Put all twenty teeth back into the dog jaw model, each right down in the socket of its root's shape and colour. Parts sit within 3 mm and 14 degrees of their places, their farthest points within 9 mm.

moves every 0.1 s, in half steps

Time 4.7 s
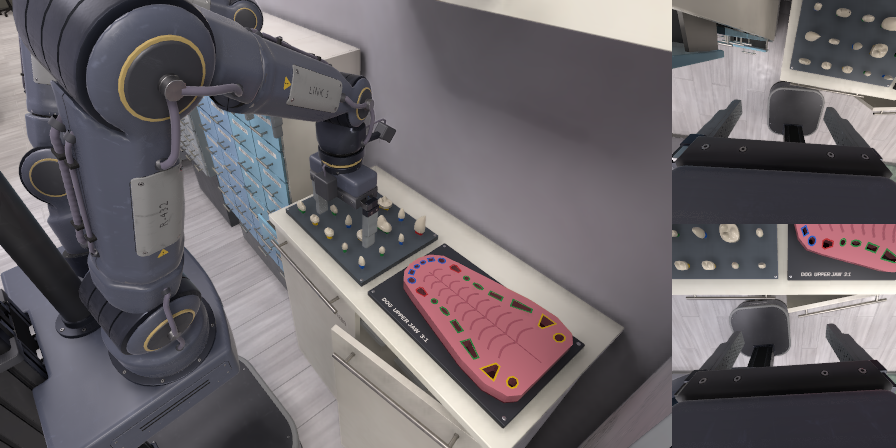C542 R496614372500600500565500424110e461517313 L451605450500600500565500424110e380519430

R498498499 L498498499
B498497505
B494491518
B488482535
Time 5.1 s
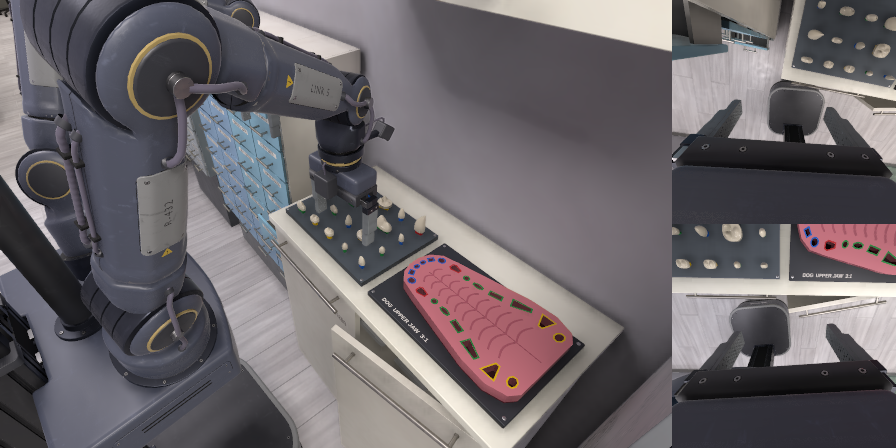C542 R495613373500600500568500427110e462517312 L448605450500600500568500426110e379519428

B483472551
B479465562
B477462569
B477462570
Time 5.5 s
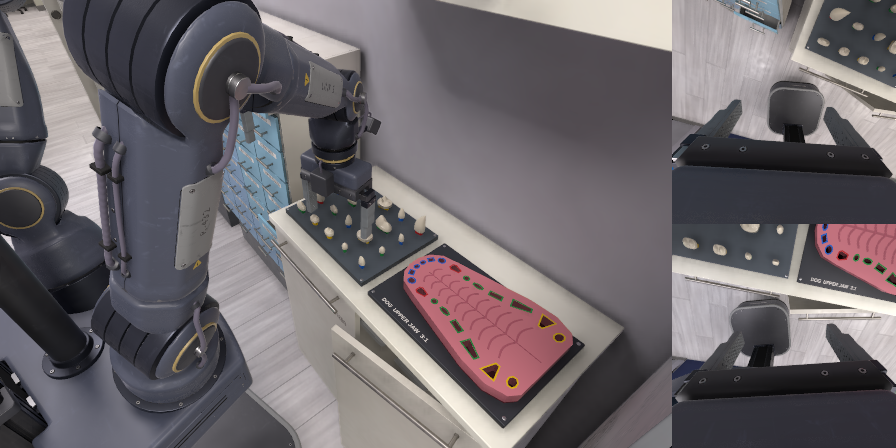C542 R493613375500600500580500440110e470517310 L433605442500600500580500440110e369519411

B479464566
B481468559
B485476545
L498500499 B491486527
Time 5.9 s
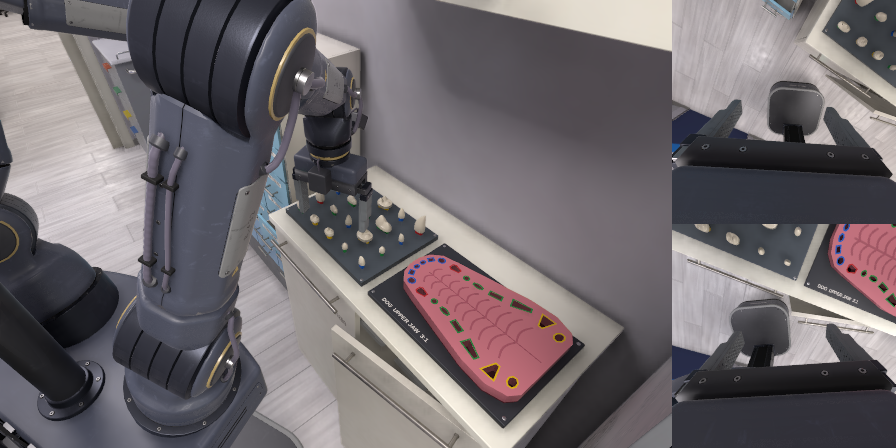C542 R491613377500600500588500453110e479517310 L421605435500600500588500453110e362519392

B497494513
B501495513
B504491526
B506485544
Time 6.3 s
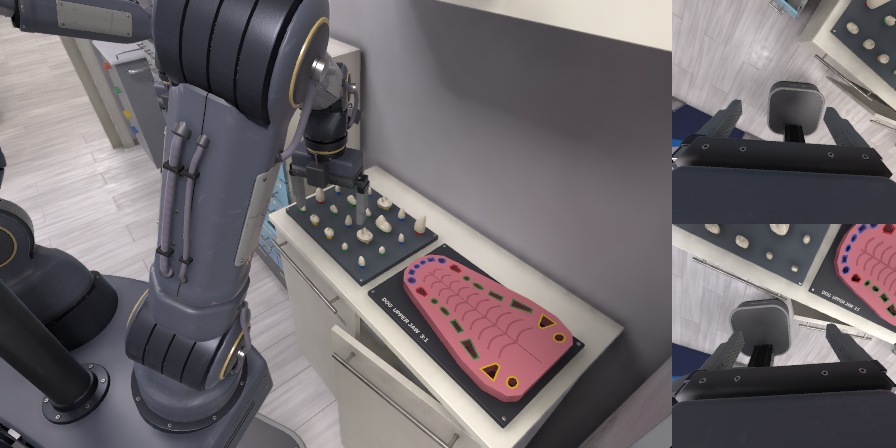C542 R490613383500600500591500458110e482517313 L416605436500600500591500458110e361519388

R501500496 B508480558
B509477567
B510476570
B510477567
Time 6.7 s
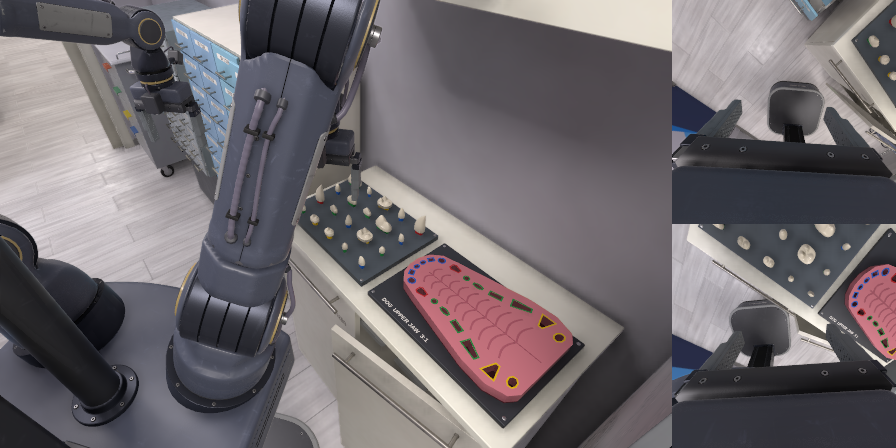C542 R486614399500600500597500476110e491517328 L404605436500600500597500476110e358519380

B509479561
B507483548
B504489534
B502495516
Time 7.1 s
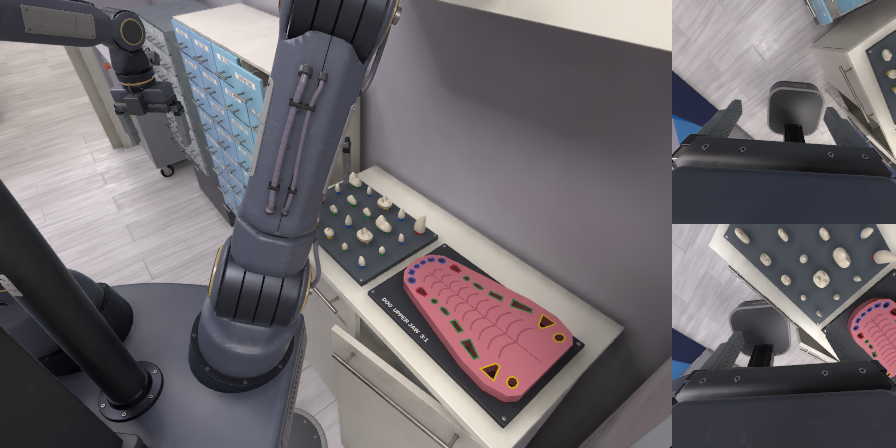C542 R482614409500600500599500489110e496517341 L396605436500600500599500489110e358519373

hold
hold
hold
hold
R501502498 L501502498
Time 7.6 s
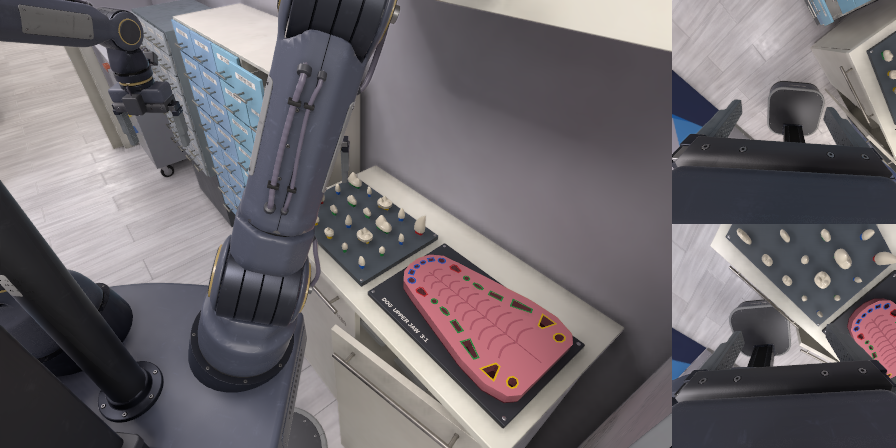C542 R482614409500600500599500489110e496517341 L396605436500600500599500489110e357519373

R499512497e499514502 L499512497e500514500
R499530497e500532500 L499530497e500532500
R499544497e499544502 L499544497e499544502
R501554498e500546506 L501554498e503546505
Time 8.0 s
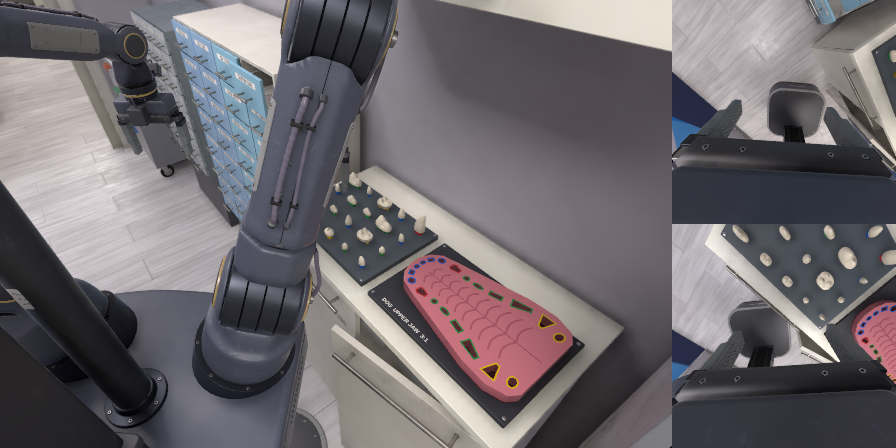C542 R482621409500600500599500489110e496523342 L396612436500600500599500489110e357524373

R499550497e500544506 L500550500e503544505
R499542497e501542503 L498542499e502542501
R498538499e500542500 L499538497e500542500
R501542498e499544502 L499542496e500544500
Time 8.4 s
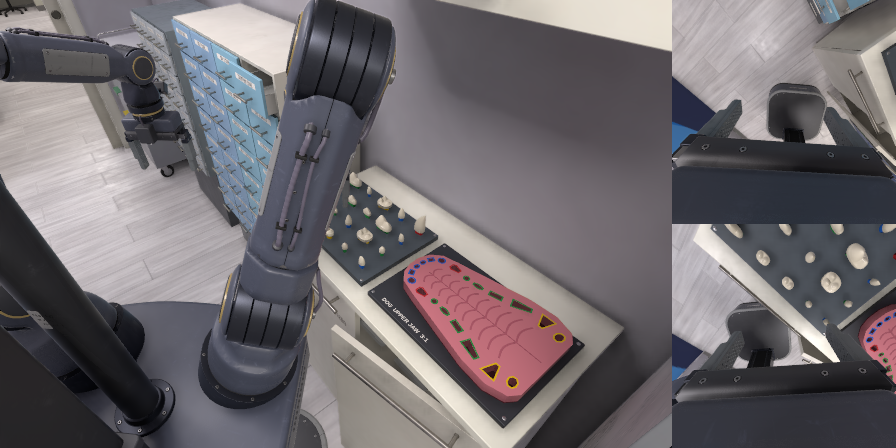C542 R482631409500600500599500489110e496532342 L396622436500600500599500489110e358533373

R500538500e500542500 L499538497e500544500
R501528498e500542494 L499528497e499542497
hold
R499500497
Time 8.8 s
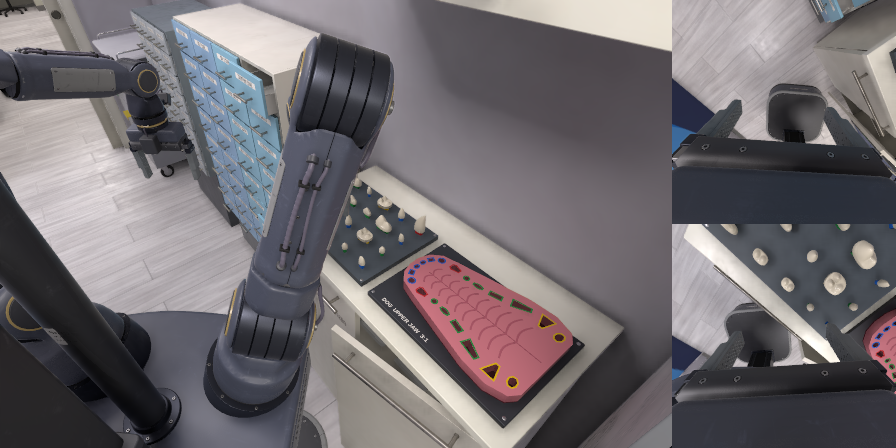C542 R482635409500600500599500489110e496540341 L396626436500600500599500489110e357541373

hold
hold
hold
R497502508500488500460
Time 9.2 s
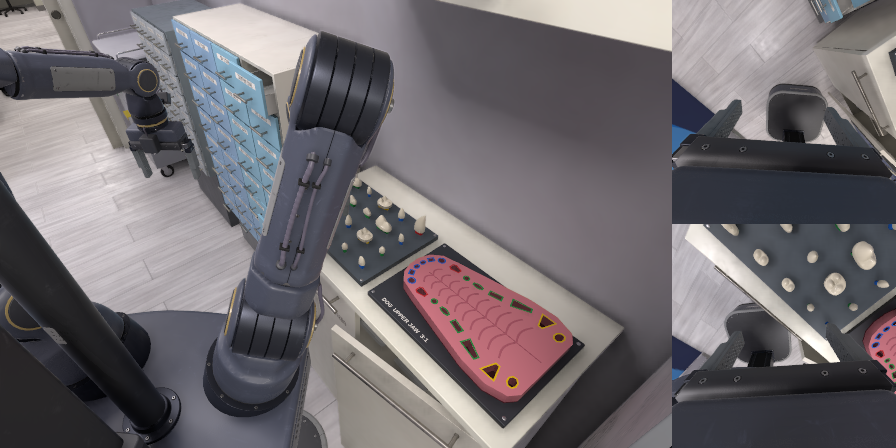C542 R482635409500600500599500489110e496539341 L396627436500600500599500489110e357541373

R495502521500478500460
R492506535500468500460
R489510545500464500500
R487518557500462500460
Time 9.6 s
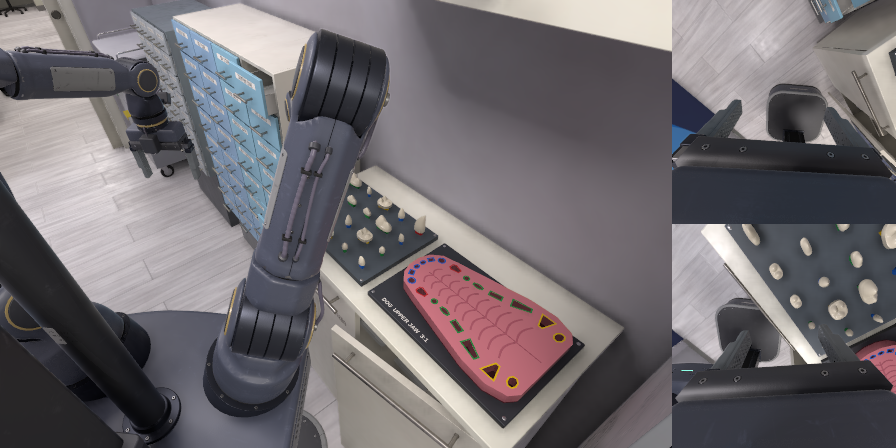C542 R480637417500600499599500513083e496541349 L396627436500600500599500489110e357541373

R487528563502462501460
R485540563502460501460
R487550559503460499463
R492556544501462498500
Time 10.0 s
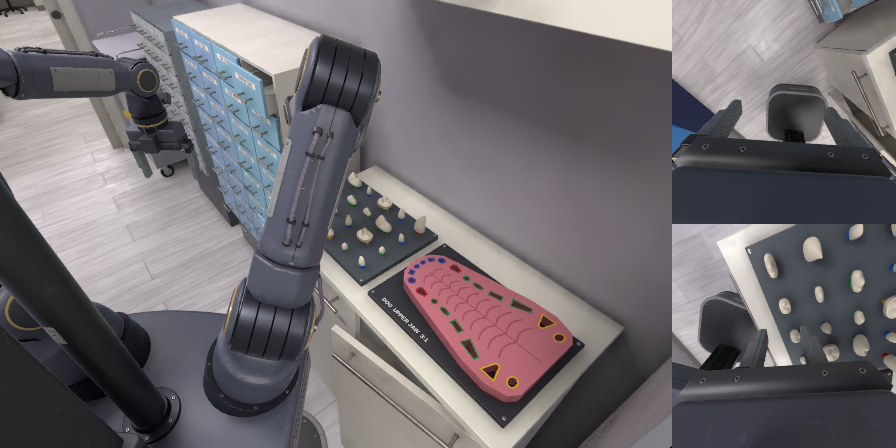C542 R478646430500600500592500540035e495546364 L396627436500600500599500489110e357541373

R494558530500462500500
R495556515502468501500
R498548506502478501500
R500538500
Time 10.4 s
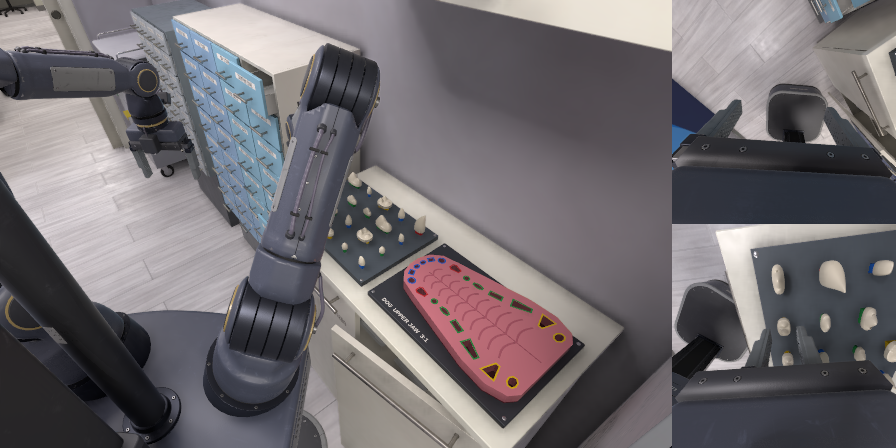C542 R477657433500600500581500558033e496551373 L396627436500600500599500489110e357541373

R500532500
R499522497500500500500
R499516497
hold
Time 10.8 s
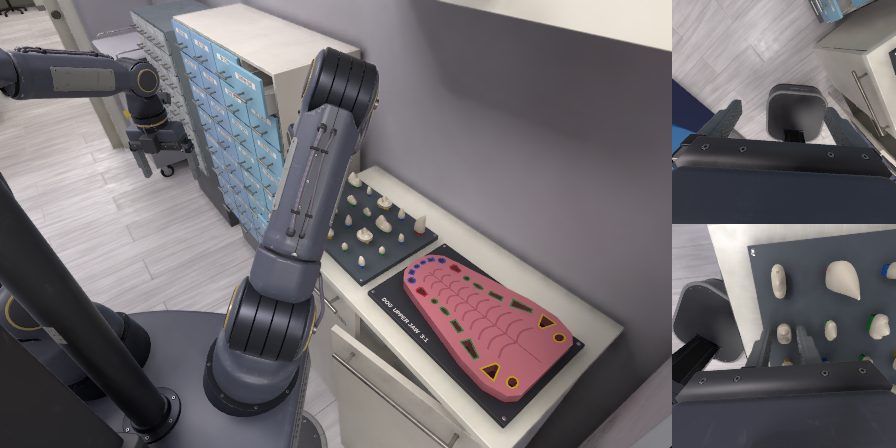C542 R477662433500600499581500558033e496553376 L396627436500600500599500489110e357541373

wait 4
R499498497
hold
hold
hold
R501496498
R501496498500500500467
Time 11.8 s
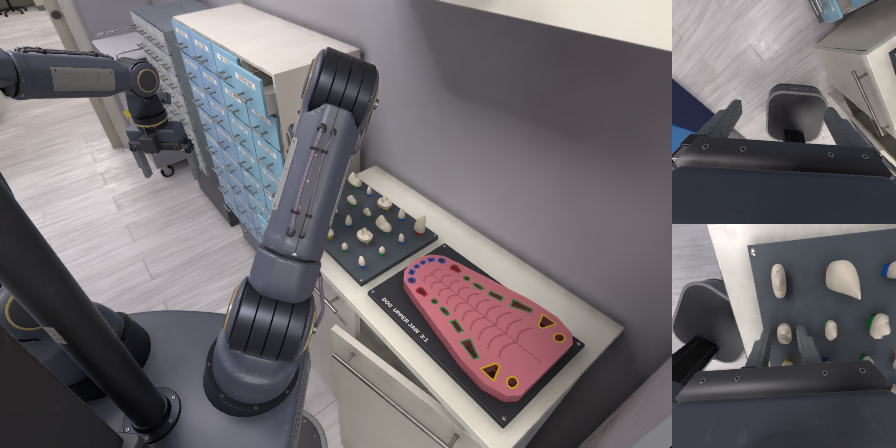C542 R477662433500600500581500558033e496553375 L396627436500600500599500489110e357541373

hold
R500498500
hold
hold
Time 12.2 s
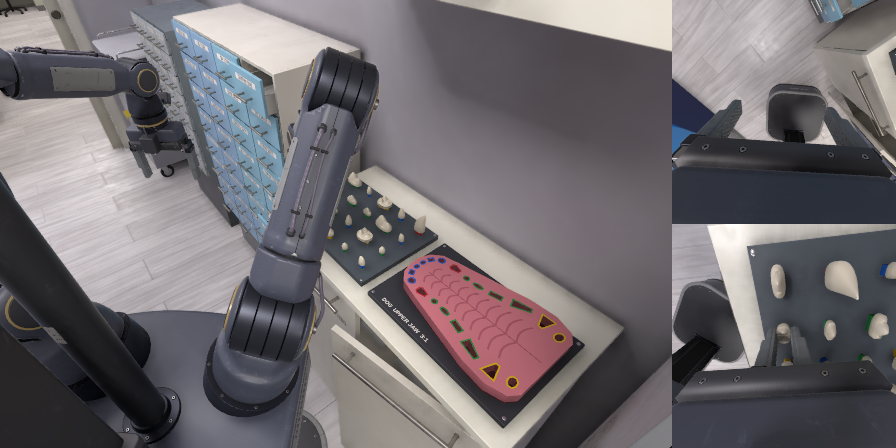C542 R477661433500600499581500558017e496553375 L396627436500600500599500489110e357541373

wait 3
R499482497
R501464496503502499500
R512448489503508499500
R525446477500518500500
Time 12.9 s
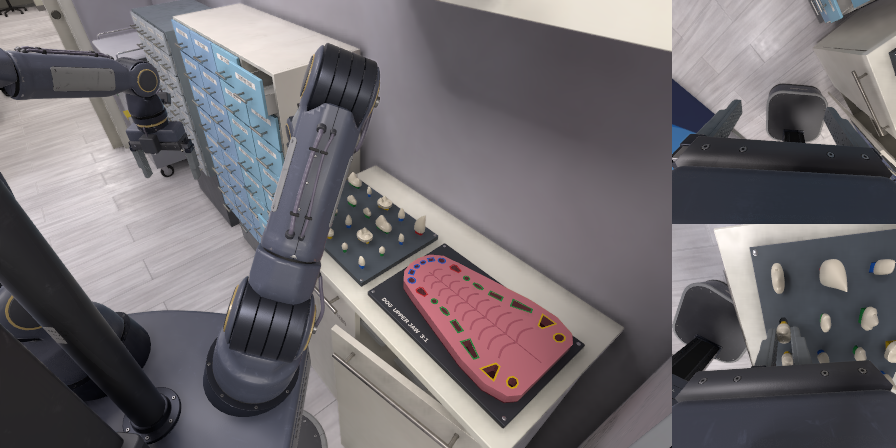C542 R478656433501600501582499557017e496551371 L396627436500600500599500489110e357541373

R548450459500528500500
R567458445500532500500
R584464433500536500500
R587472430498536499500
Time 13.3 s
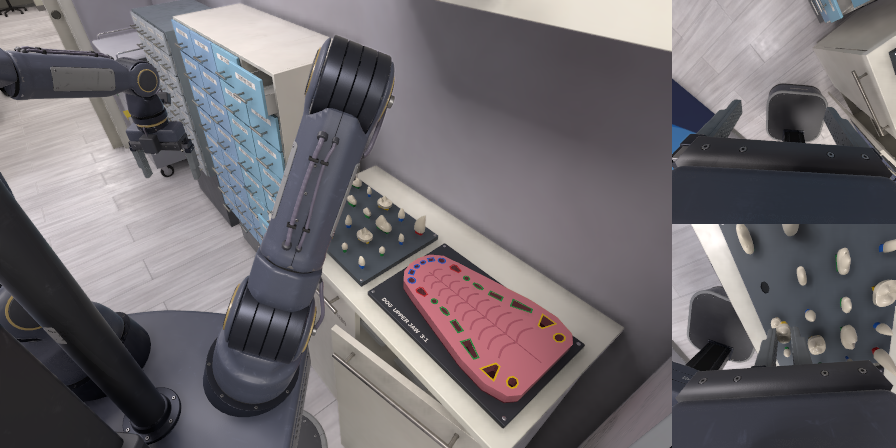C542 R491646422500600501593499537017e499545357 L396627436500600500599500489110e357541373

R589478429498536499500
R589482429500536500500
R588486428500536500500
R590486427500536500500
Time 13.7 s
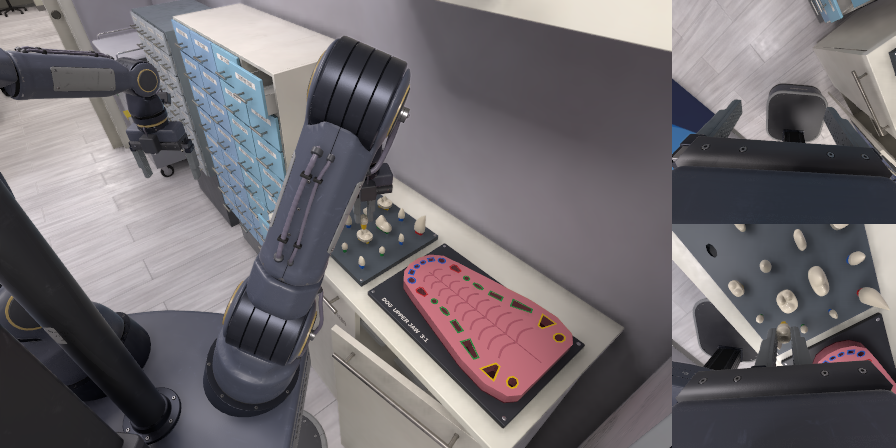C542 R509643408500600501599500512017e501541342 L396627436500600500599500489110e357541373

R590488427500536500500
R589490429500536500500
R588494428498536499500
R590494427498536499500
